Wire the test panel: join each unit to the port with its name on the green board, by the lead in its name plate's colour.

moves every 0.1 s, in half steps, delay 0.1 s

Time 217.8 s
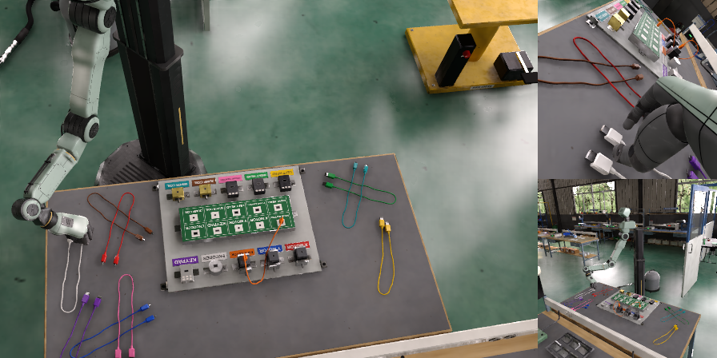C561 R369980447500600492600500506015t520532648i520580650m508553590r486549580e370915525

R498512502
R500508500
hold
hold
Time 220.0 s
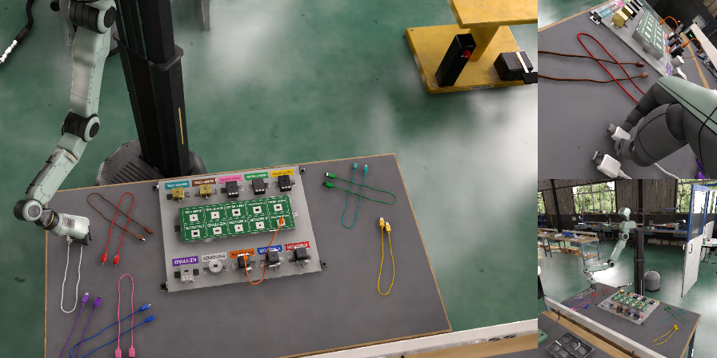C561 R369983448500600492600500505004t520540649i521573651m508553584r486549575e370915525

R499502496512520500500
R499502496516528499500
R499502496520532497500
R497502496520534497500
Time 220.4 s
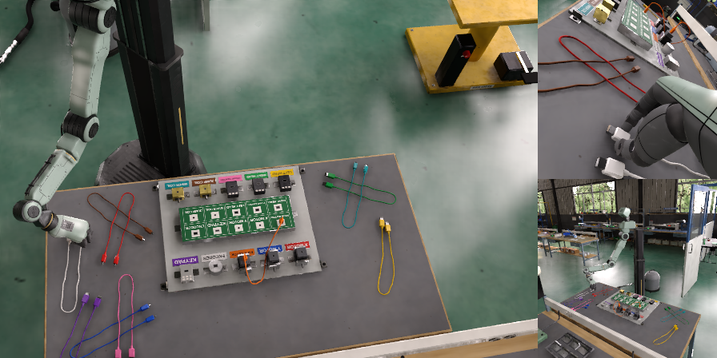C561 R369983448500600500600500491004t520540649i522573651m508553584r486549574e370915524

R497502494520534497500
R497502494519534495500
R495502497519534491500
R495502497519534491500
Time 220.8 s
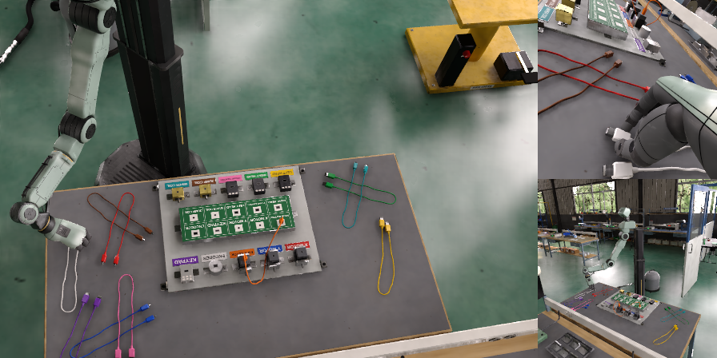C561 R369983447507598517593500462004t519540649i522573651m508553584r486549574e368913522

R495502497517534491500
R496504499517534489500
R496504501516534487500
R496504501516534485500
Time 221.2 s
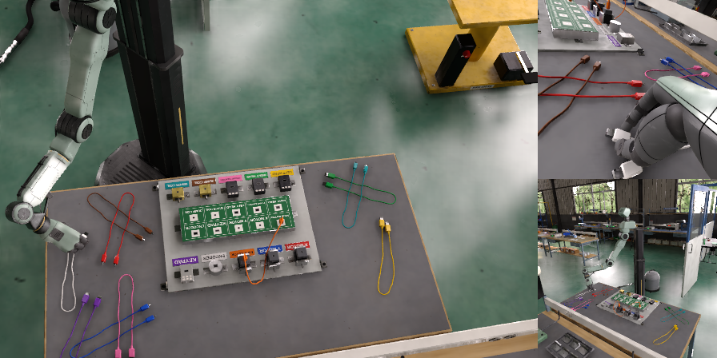C561 R368983447520594527579500439004t519540649i521573651m508553584r486549574e365912522

R494504501514534486500
R494506501514534486500
R494506503512534484500
R495506505511534482500
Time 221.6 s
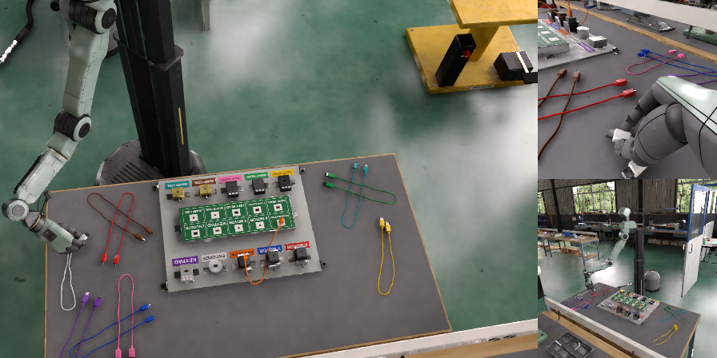C561 R368983447538587530561500421003t519540648i521573651m508553584r486549574e363913524

R497506505509534482500
R497506505509534482500
R497506505507532481500
R497506505505530483500
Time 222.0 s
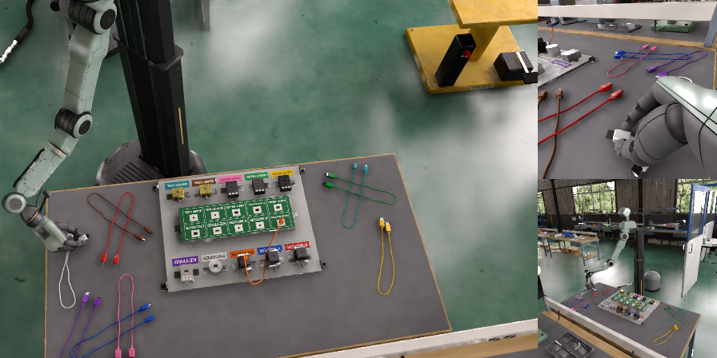C561 R367983447557579524538500408004t520540649i521573651m508553584r486549574e363915529

R499506504504522487500
R501506504503514491500
R500504502501508496500
hold
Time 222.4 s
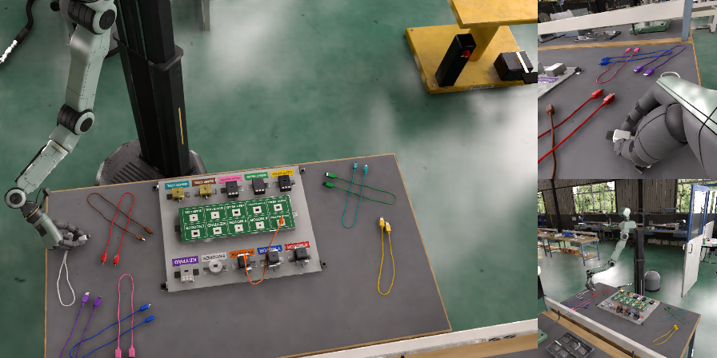C561 R367984448567572517524500403003t520540649i521573651m508553584r486549574e363918534

R502502502498500500500
hold
Rt501505499i500494498
Rt501510498i501489497m500500499r500501499
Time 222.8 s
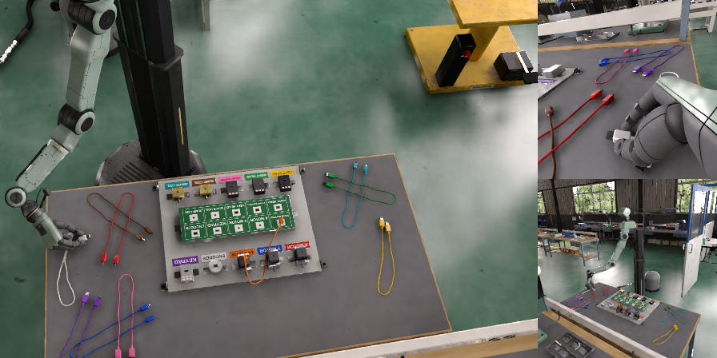C561 R367984448567572516523500403004t520540649i521573651m508553584r486549574e363918535

Rt501515496i502484495m500500497r500501497
Rt502516495i503483494m500500496
Rr500501497
Rm500500496r500501497
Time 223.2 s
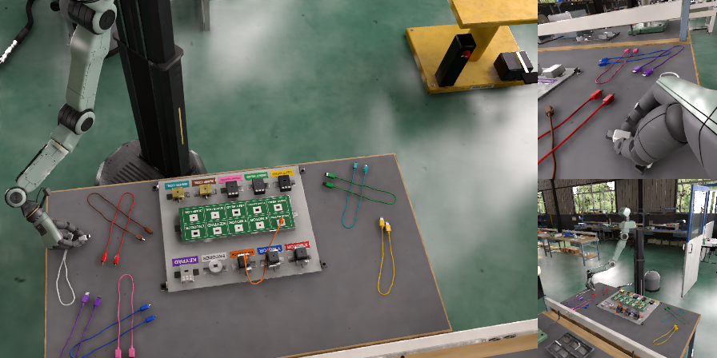C561 R367984448567572516523500403002t521541649i521572650m508553581r486550572e363918535

Rt501516495r500501497
hold
R502498500m500501498r500501498
R502488500
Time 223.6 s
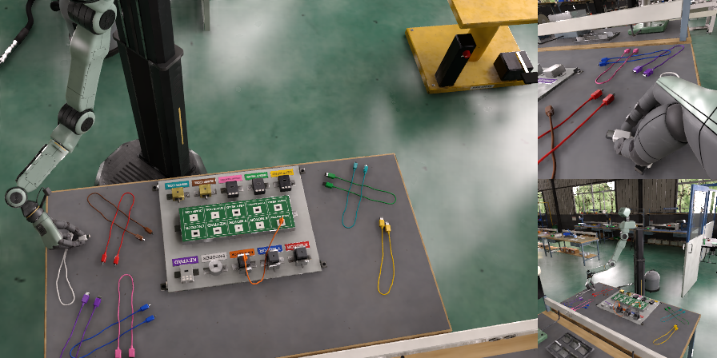C561 R367984448567572516523500403002t521541649i521572650m509553577r486551568e363918535

R506466501494496503500
R512446502489492506500
R525430504483486509500
R537420504476482512500
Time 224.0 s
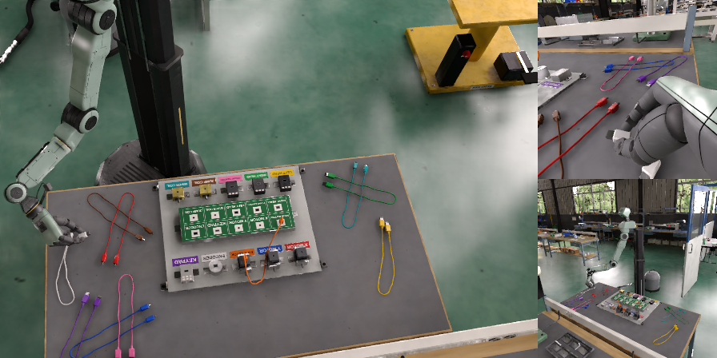C561 R369975448564575514527495404003t520541649i521572650m509554576r486552567e366920538

R554418506470478515500
R570420507466476517500
R584428507464474518500
R595438509462472518500
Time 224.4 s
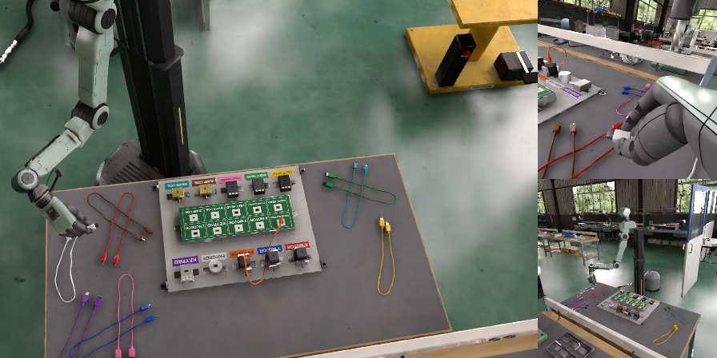C561 R379959449553584506542480411003t520541649i521572650m509554576r486552567e374924545

R601448510462472518500
R603458510464474518500
R607468510464474518500
R609476511462472518500
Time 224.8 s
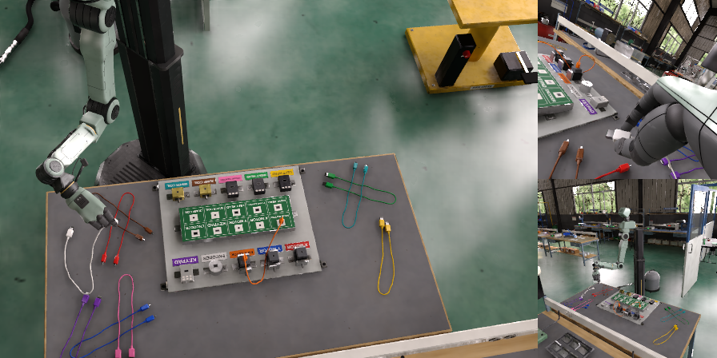C561 R403947450538592489565465432003t520541649i521572650m509554576r486552567e382927552

R611484513462472518500
R611492513462474518500
R609498513462474518500
R609504511462474518500
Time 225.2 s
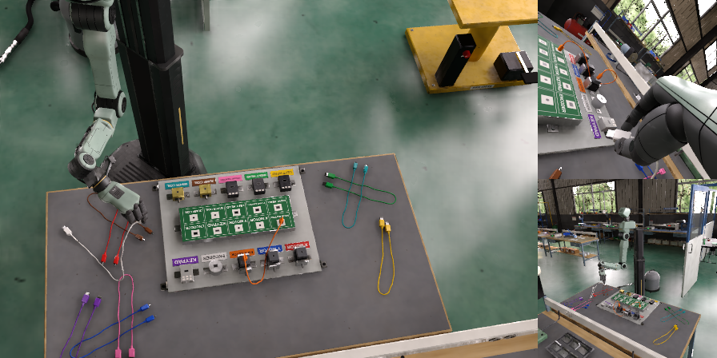C561 R428944452528591469582461459003t520541649i521572650m509554576r486552567e388928559

R609516511462472518500
R607524511462472518500
R603536512462474518500
R599546511462474518500
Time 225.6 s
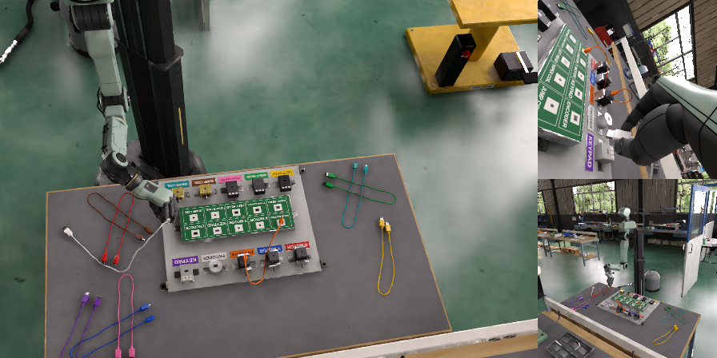C561 R451947454522583449594467487003t520541649i521572650m509554576r486552567e391928563

R585560511464474518500
R566572510466474517500
R544566507472478513500
R523550503481486507500
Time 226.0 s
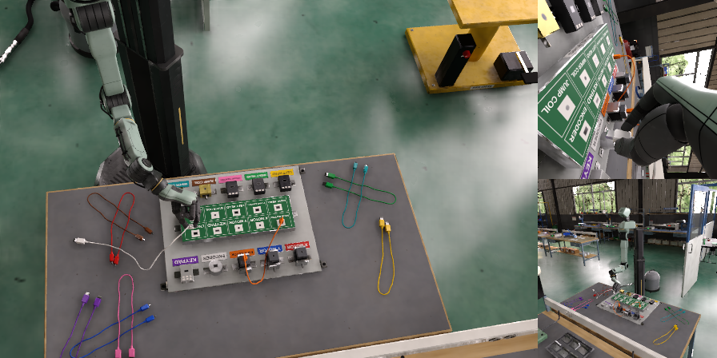C561 R467958455522572435597479510003t520541649i521572650m509554576r486552567e392929565

R508530501490492504500
hold
hold
R500500500500500500500
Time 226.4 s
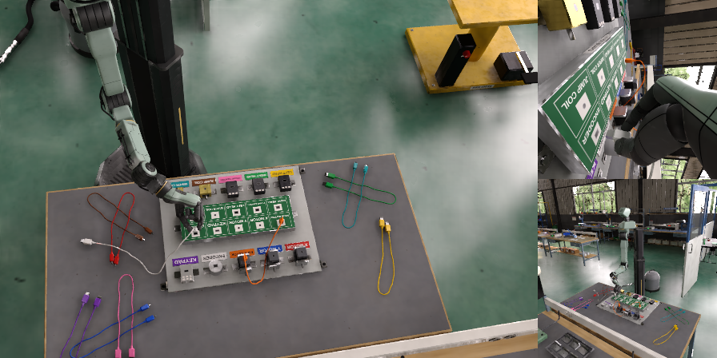C561 R470965455525567430597484519003t520541649i521572650m509554576r486552567e392929565

hold
R500502500500500502500
R502506502499500504500t501517494i503483494
R503512504497500507500
R503514504497500509500
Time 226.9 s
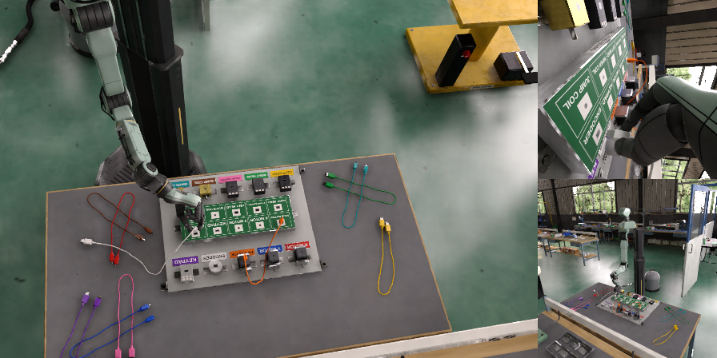C561 R471966455523567429597486519003t520541649i522572650m509554576r486552567e392929565

R502512502497500509500t501517495
R502510500
R500508500
R498506500
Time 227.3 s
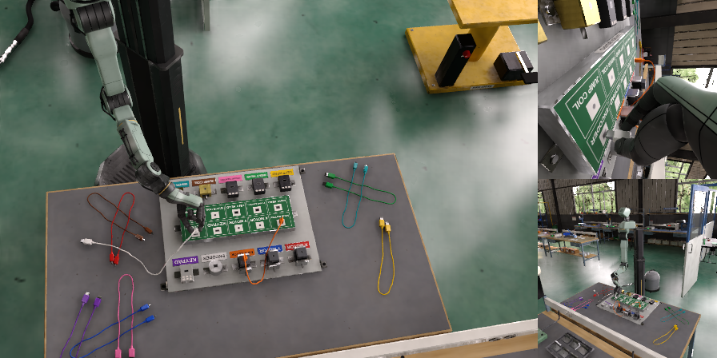C561 R471969456520567428598491519003t520541649i522572650m509554576r486552567e393929565

R498504502
R500502502
hold
hold
R500500500
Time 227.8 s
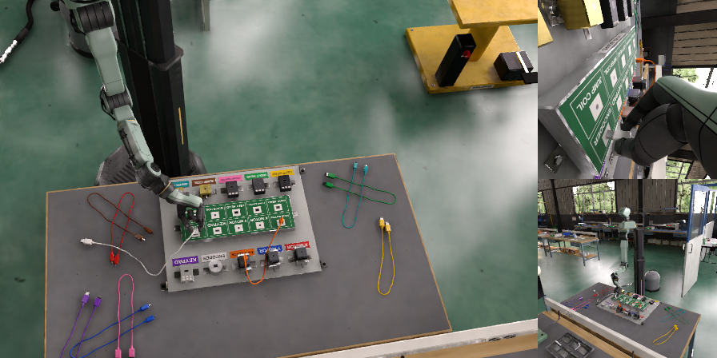C561 R471970456520567428598491519003t520541649i522572650m509554576r486552567e393929565

R498500502
R497500505
R497502505
R500502500
R503502495
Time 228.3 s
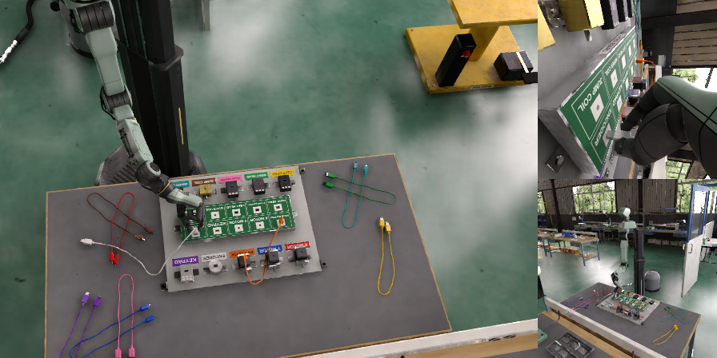C561 R471970456520567428598491519003t520541649i522572650m509554576r486552567e392929566

R505502493
R505500493
R503500495
R500502500
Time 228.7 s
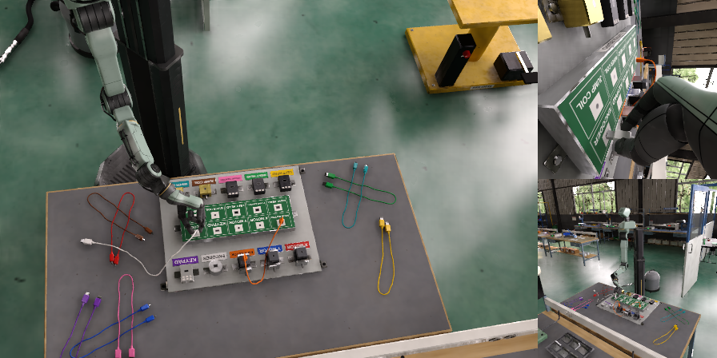C561 R471970455520567428598491519003t519541649i522572650m509554576r486552567e393928564

R497504505
R497504505t503517494
R497504509
R498504511
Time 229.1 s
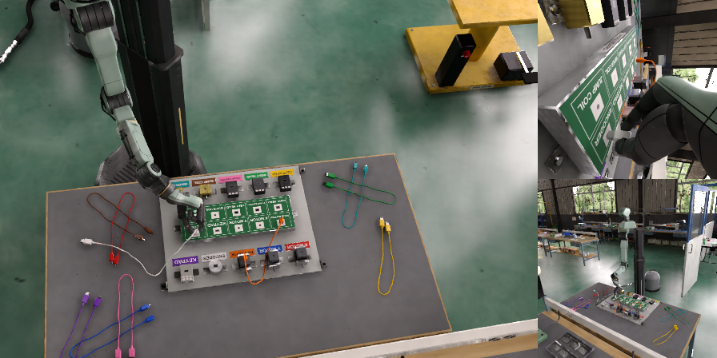C561 R471970456520567428598491519003t519541649i522572650m509554576r486552567e393929565

R497504507
hold
hold
R498504502502502500500
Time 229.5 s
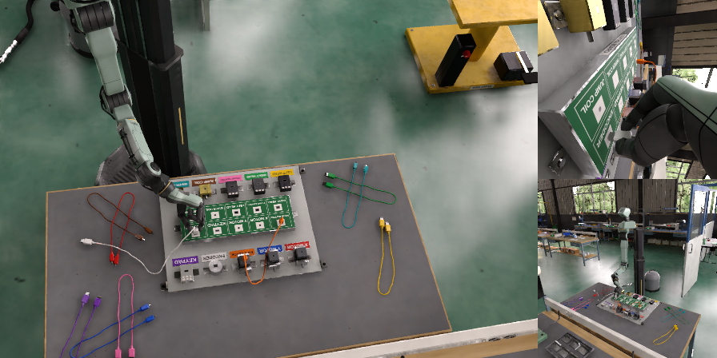C561 R471971457520566428598491519003t519541648i522572650m509554576r486552567e392929566

R498506500502504500500t504518495i502481494
R498508500500504500500
R496510501500504502500
hold
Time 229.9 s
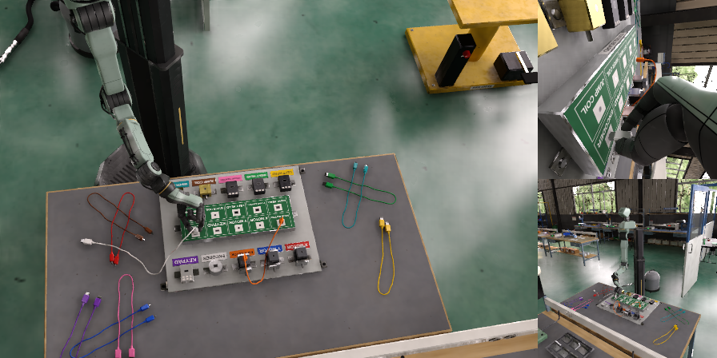C561 R471971457519566428598491517002t519542649i521573651m509554576r486552567e392929566

hold
hold
R498508498502498500500
R498510498502496500500
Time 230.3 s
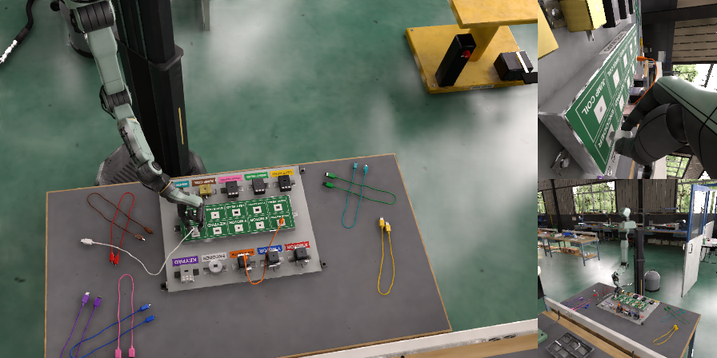C561 R470971457518566427598491516002t519542649i521573651m509554576r486552567e392929567

R496510499500496502500
R496506501500496502500
R496508503
R498508502500496500500
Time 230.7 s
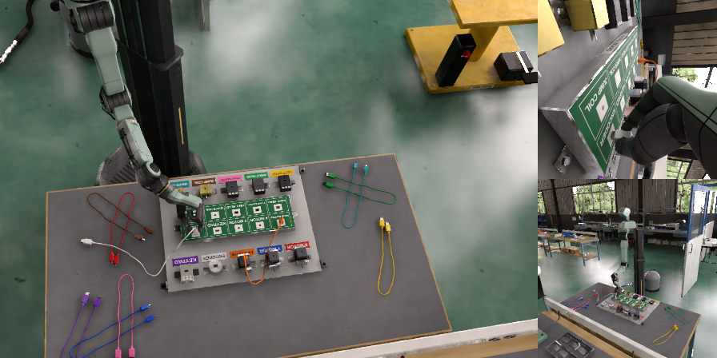C561 R470972457520566428598491519002t520542649i521573651m509554576r486552567e392929566

R500508502
R502508500502498502500
hold
R498508500
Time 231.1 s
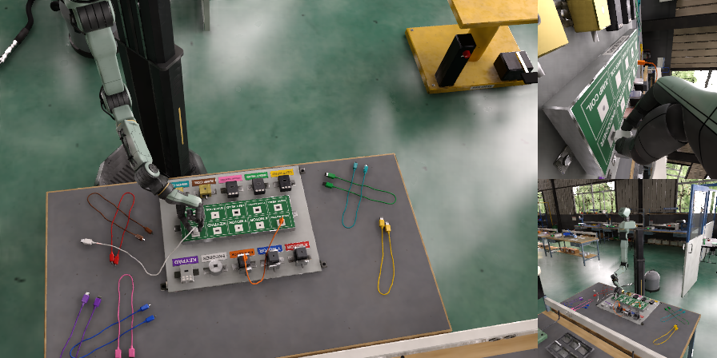C561 R470972457522566428597491521002t519542649i521573651m509554576r486552567e392929565

hold
hold
hold
R498510500500502502500
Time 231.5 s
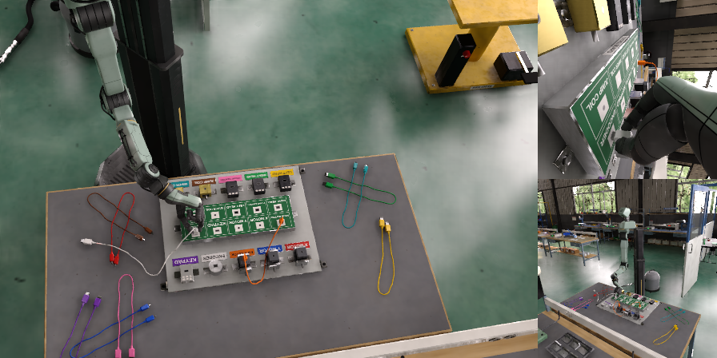C561 R470972457522566428597491521002t519542649i521573651m509554576r486552567e392929565

R498512500
R498512500502502500500
R498512500502502500500
hold
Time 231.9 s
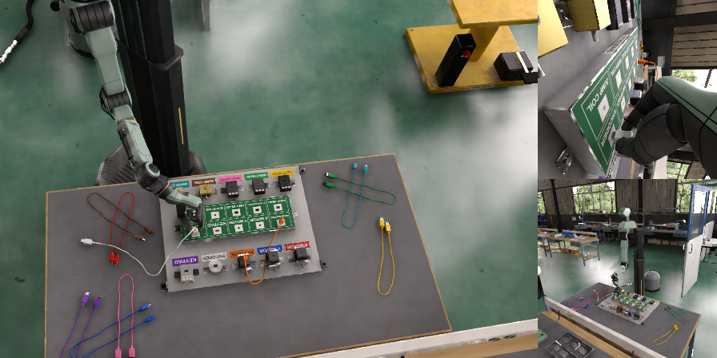C561 R470972457521566428598491520002t519542649i521573651m509554576r486552567e392929566

hold
R498514500t506526490i506471488m500500501r500500501
R498518500t507534484i508463482
R496520501t507535484i508462481
R496520501t507535484i508461481m500500499
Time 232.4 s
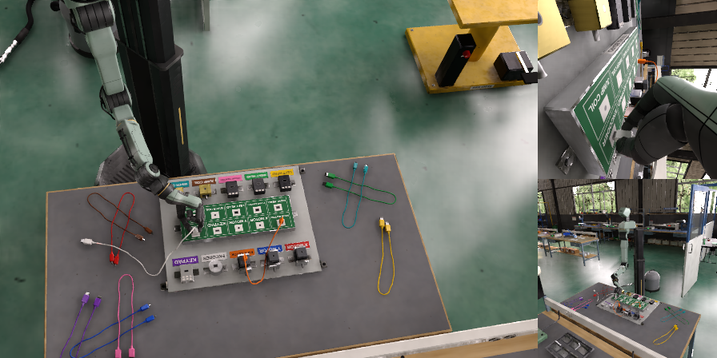C561 R470972457521566428598490519001t519543648i521573651m509554577r486552568e392929566

R496522501r500500499
R496524499
R496524499t506535484
hold
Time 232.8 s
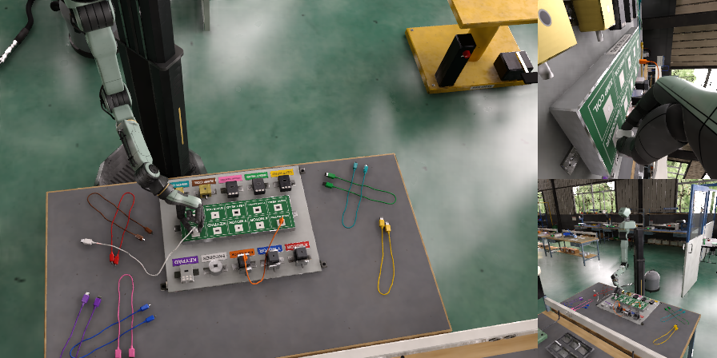C561 R470974457521566428598490519001t518544648i521573651m509554576r486552567e392929566

hold
R494520499
R492522499
hold
hold
